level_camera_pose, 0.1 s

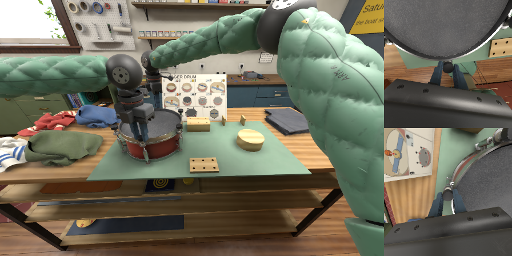R -187 270 665, 0 100 0, 44 0 -90, 24. L -177 270 367, 0 100 -1, 95 0 -32, 24. Base. Head 1 32. Camera 423, 0 54 84, 100 0 0
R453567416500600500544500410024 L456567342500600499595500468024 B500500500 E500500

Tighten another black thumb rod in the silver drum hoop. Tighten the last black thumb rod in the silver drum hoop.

R453568416500600500534500406000 L456568342500600499591500458000 E501500
